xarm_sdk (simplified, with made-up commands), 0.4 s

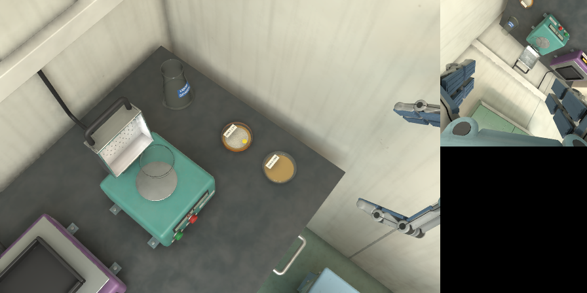R 451 -157 1383, 80 -3 -60, -25 89 -38, 120. Camera 480 141 1884, 27 -32 -91, -77 -63 -1
arm.set_servo_cartesian([451.0, -156.8, 1383.5, -147.3, 44.8, -139.8])
arm.set_gripper_position(849)

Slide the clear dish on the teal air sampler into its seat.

arm.set_servo_cartesian([460.6, -152.7, 1371.0, -144.3, 42.7, -135.2])
